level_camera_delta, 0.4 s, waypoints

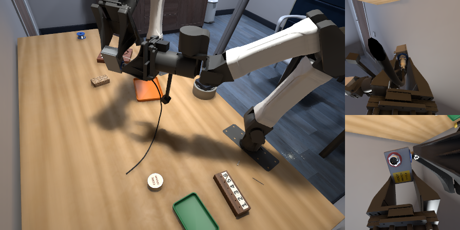R -142 281 507, -27 47 -84, 95 0 -31, 44. L -100 323 504, -95 3 30, -30 -12 -94, 30. Camera 542, 6 70 71, 100 -8 0

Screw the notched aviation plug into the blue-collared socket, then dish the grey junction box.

R500501500500500499490 L501496500592498472500
